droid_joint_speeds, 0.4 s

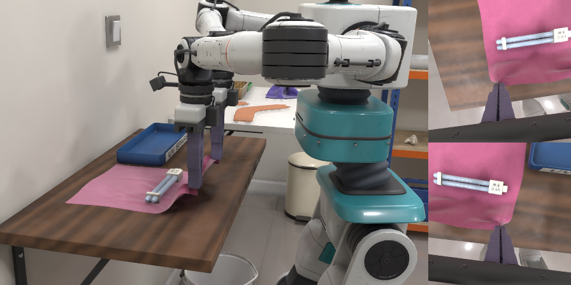R joints 99 8 -99 107 -84 80 -68, 337 31 70, 0 0 -100, -24 -97 0, 2. L joints 99 55 -102 122 92 -84 52, 382 221 71, 0 0 -100, -25 -97 0, 2. Torso joints 370. Base. Camera 349 1154 434, 0 -96 -29, -100 0 2

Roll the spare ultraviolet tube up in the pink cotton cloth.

[0.09, 0.11, 0.05, -0.46, 0.17, 0.14, -0.57, 1.00, 0.09, -0.41, 0.08, -0.71, 0.21, -0.11, -0.31, 1.00, -0.002, 0.000, 0.000, 0.000]
